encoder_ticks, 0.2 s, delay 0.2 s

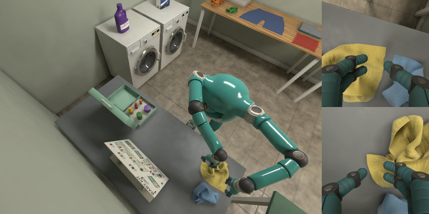R joints 138 7 -103 56 -56 74 150, 477 184 879, -1 0 -100, -18 98 0, 28, tips 0 -23 145, 12 22 147, -12 21 147. L joints 125 85 -107 95 -73 75 43, 525 364 876, -1 0 -100, 98 21 -1, 28, tips 0 23 146, 12 -21 146, -12 -22 146. Torso joints 390. Base. Camera 875 19 1967, -42 -29 -86, -64 77 5
3615,2122,872,2686,1414,2895,3753,28,0,-23,145,12,22,147,-12,21,147,3469,3016,829,3129,1216,2897,2540,28,0,23,146,12,-21,146,-12,-22,146,390,0,0,2048

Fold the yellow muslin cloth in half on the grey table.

3608,2095,869,2646,1414,2896,3766,28,0,-23,145,12,22,147,-12,21,146,3469,3016,829,3129,1216,2897,2539,28,0,22,146,12,-22,147,-12,-22,146,390,0,0,2048
